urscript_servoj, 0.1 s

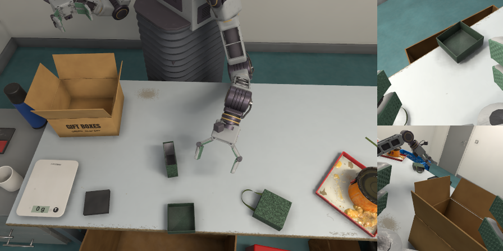R joints 16 22 -2 116 -77 79 -49, 499 -88 320, 6 100 -7, 100 -6 1, 112. L joints -6 21 46 115 31 -70 172, 488 682 158, 75 33 -57, 41 -91 1, 112. Torso joints 287. Camera 819 927 968, -38 -43 -82, -74 68 -1
servoj([0.2847, 0.3755, -0.0324, 2.0278, -1.3364, 1.3830, -0.8550]) # right
rq_move(0) # right
servoj([-0.1045, 0.3654, 0.8027, 2.0144, 0.5480, -1.2141, 3.0030]) # left
rq_move(0) # left
set_torso([0.287])

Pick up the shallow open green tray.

servoj([0.2859, 0.3755, -0.0327, 2.0273, -1.3361, 1.3832, -0.8544]) # right
servoj([0.0674, 0.3076, 0.7520, 1.9456, 0.3631, -1.3052, 3.0096]) # left
